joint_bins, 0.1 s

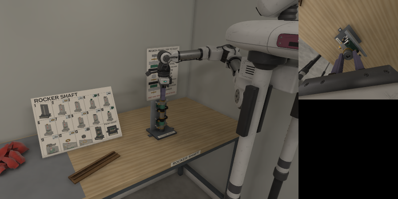R joints 35 109 -86 112 -71 86 9, 651 178 232, 0 0 -100, 93 -36 0, 28. Torso joints 687. Base. Camera -278 735 654, 83 -42 -38, -45 -89 1

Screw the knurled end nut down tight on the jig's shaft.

129 128 127 128 128 127 171 42 129 128 128 128
